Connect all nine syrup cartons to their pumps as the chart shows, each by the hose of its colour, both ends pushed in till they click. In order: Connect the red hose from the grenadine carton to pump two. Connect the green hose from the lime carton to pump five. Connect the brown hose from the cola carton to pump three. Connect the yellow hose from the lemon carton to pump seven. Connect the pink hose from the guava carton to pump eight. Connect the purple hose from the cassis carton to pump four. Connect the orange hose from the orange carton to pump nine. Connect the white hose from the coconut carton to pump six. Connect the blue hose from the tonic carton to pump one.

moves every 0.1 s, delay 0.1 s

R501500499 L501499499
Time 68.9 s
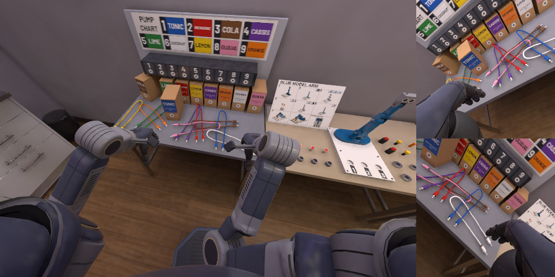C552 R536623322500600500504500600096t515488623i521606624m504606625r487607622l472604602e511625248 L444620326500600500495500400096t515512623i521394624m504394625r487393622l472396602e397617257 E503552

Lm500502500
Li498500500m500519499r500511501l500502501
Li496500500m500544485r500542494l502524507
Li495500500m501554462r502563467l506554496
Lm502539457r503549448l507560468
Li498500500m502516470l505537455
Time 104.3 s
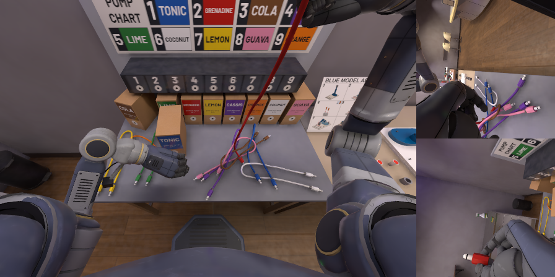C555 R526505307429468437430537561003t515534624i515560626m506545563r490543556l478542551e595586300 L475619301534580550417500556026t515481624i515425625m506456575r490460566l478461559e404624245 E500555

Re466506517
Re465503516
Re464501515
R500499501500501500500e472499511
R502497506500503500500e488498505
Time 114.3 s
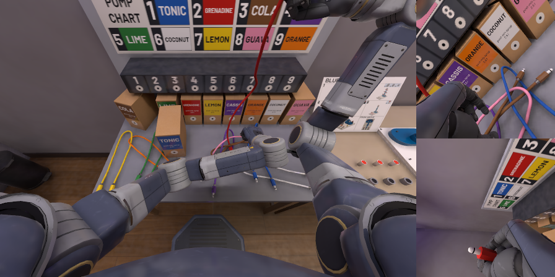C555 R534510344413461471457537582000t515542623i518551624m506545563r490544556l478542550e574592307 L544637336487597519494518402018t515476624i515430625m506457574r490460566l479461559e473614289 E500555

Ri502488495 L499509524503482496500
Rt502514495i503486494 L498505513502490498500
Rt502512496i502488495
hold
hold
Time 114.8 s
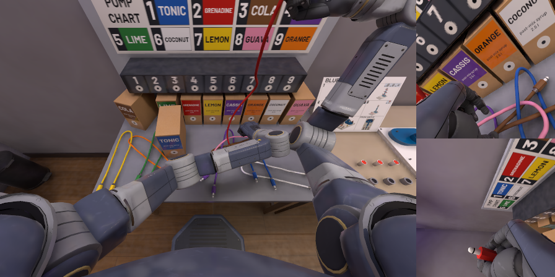C555 R534510344413461471457537582000t515542623i517552624m506545563r490544556l478542550e574592307 L544641345488597519518521404018t515476624i515430625m506457574r490460566l479461559e480609290 E500555

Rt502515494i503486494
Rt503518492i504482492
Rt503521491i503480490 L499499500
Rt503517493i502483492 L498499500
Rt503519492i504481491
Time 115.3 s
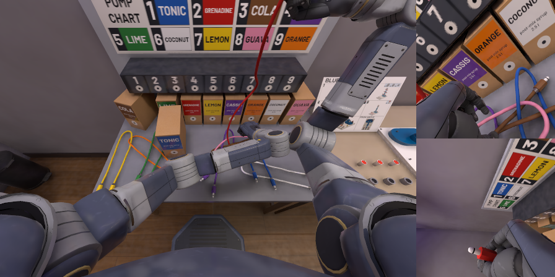C555 R534510344413461471457537582000t514542623i517551624m506545563r490544556l478542550e574592307 L544641346487597519518521404018t515476624i515430625m506457574r490460566l479461559e479609290 E500555

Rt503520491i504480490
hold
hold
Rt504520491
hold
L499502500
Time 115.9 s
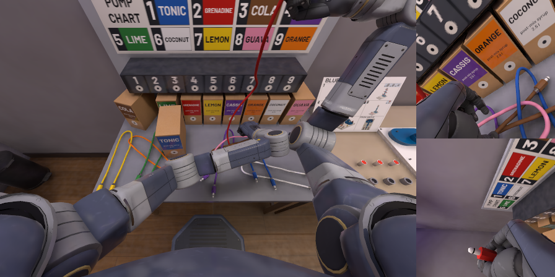C555 R534510344413461471457537582000t514543623i517551624m506545563r490544556l478542550e574592307 L544641346487597519518521404018t515476624i515430625m506457574r490460566l479461559e479609290 E500555

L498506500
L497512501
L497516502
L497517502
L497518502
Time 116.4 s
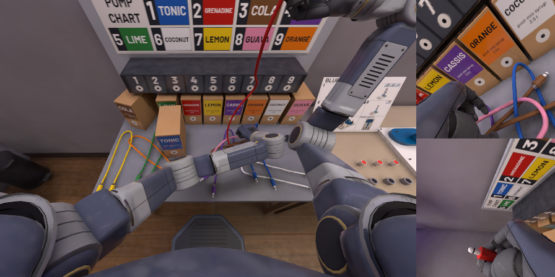C555 R534510344413461471457537582000t514543623i517551624m506545563r490544556l478542550e574592307 L543647347487597519518521404018t515476624i515430625m506457574r490460566l479461559e479611289 E500555

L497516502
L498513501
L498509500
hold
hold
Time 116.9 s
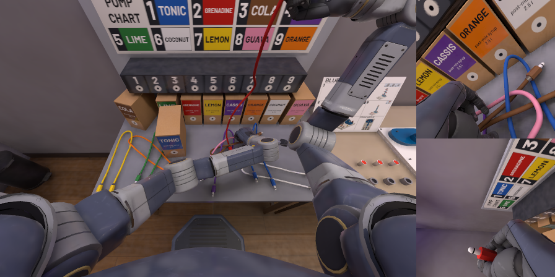C555 R534510344413461471457537582000t514543623i517551624m506545562r490544556l478542550e574592307 L542655348487597519517521404018t515476624i515430625m506457574r490460566l479461559e478612288 E500555

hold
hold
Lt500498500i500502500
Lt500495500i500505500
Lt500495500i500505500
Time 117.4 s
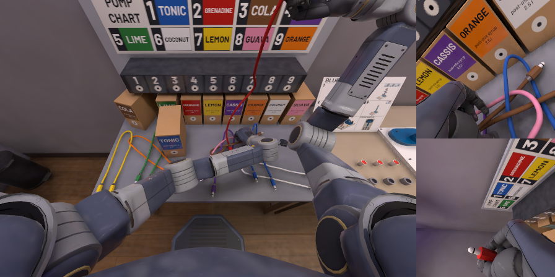C555 R534510344413461471457537582000t514543623i517551624m506545562r490544556l478542550e574592307 L542654348487597519518521404016t515475624i515431626m506457574r490460566l479461559e478613288 E500555

Lt500495500i500505500
Lt500496500i500505500
Lt500496500i500506500
Lt500496500i501506500
Lt500496500i501506500
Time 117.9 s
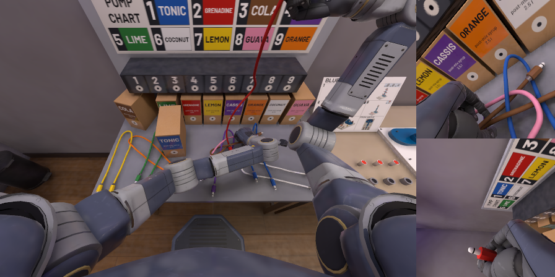C555 R534510344413461471457537582000t514543623i517551624m506545562r490544556l478542550e574592307 L542654348487597519518521404005t515468624i516440626m506457574r490460566l479461559e478613288 E500555

Lt500496500i501506500
Lt500495500i501506500
Lt500494500i501508499
Lt500492499i501506499
Lt500488497i501512497m500500499r500500499
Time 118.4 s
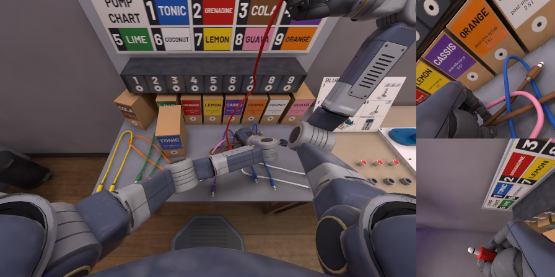C555 R534510344413461471457537582000t514543623i517551624m506545562r490544556l478542550e574592307 L542654348487597519518521404002t515468626i516444627m506457574r490460566l479461559e478613288 E500555

Lt501479493i503521492m500500497r500500497l500500498
Lt502471489i505528488
Lt502471488i504527487m500500497r500500497l501500497
Lm500500497r500500497
Lm500500497r500500497l501500498
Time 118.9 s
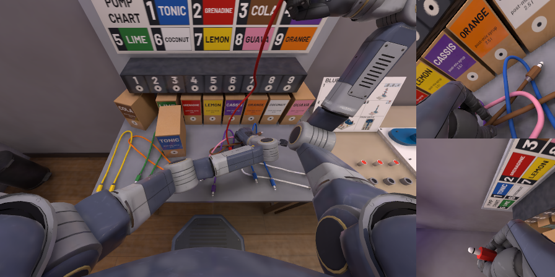C555 R534510344413461471457537582000t514543623i517551624m506545562r490544556l478542550e574592307 L542654348487597519518521404000t515467626i517448626m506457571r490460563l479461557e478613288 E500555

Lm500500497r500500497l500500498
Lm500500497r500500497l500500498
Lm500500497l500500498
Lm500500497r500499497l500499498
Lm500500497l500499498
Lm500499498
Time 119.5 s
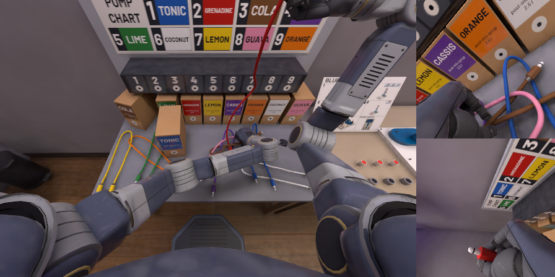C555 R534510344413461471457537582000t514543623i517551624m506545562r490544556l478542550e574592307 L542654348487597519518521404000t515466626i517448626m506456564r491459557l479460552e478613288 E500555

R496497498 L499500499r499499499l500499499
R492493498 L499502499m500499499
R486488497 L499505499r499498499l500499499
R480483496 L499507499
R476480495 L499508499
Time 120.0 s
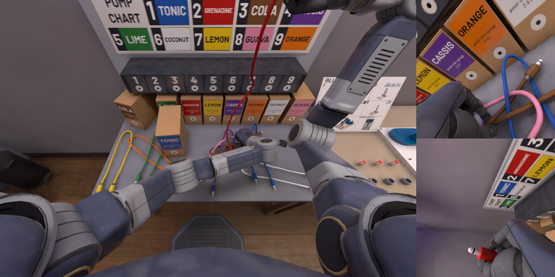C555 R530507343413461471456537582000t514543623i517551624m506545562r490544556l478542550e573590308 L542656348487597519518521404000t515466626i517448626m506455563r490458556l478458551e478613288 E500555

R475479494 L499508499
R476479495 L499506499
R477479495
R482479496 L500501499
R487480496
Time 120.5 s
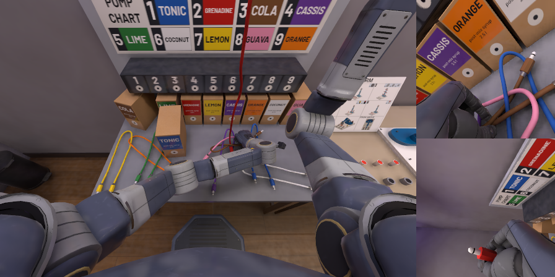C555 R518496341413461471456537582000t514543623i517551624m506545563r490544556l478542550e569582312 L542659348487597519518521404000t515466626i517448626m506455563r490457556l478458551e478613287 E500555

R491480497
R493480497
R494480496t504522490i504478489
R494480496t504521491i504479490
R494480497t504522490i504478489e503483501
